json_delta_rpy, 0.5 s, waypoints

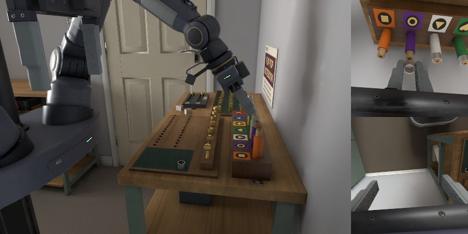R 377 -252 1091, 0 0 -100, 0 100 0, 110. L 637 78 951, 54 1 -84, -1 100 0, 18. Base. Camera 589 -552 1136, -21 92 -32, 98 21 -3

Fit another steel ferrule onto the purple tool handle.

{"right": {"position": {"x": -0.3, "y": -0.1, "z": 0.1}, "rotation": {"roll": 0.0, "pitch": 0.1, "yaw": 0.0}}, "left": {"position": {"x": 10.5, "y": -0.1, "z": 1.3}, "rotation": {"roll": -0.3, "pitch": -0.4, "yaw": -0.5}, "grip": 0.09}}
